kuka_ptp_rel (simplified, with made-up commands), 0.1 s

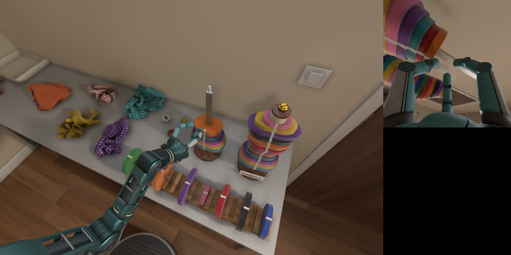R joints 19 16 103 -5 -69 0, 644 -210 1069, 93 -36 -1, 4 7 100, 33, tips 0 -27 151, 20 12 150, -20 12 150. Torso joints 732. Base. Camera 246 -358 1692, 53 22 -82, 30 -95 -6

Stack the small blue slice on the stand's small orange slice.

PTP_REL {A1 2.29, A2 1.01, A3 0.24, A4 1.01, A5 -2.45, A6 -5.37}
GRIP(27.7)
SET_thumb({thumb_x 0.0, thumb_y 0.9, thumb_z 0.6})
SET_middle({middle_x -1.8, middle_y 0.9, middle_z 1.1})
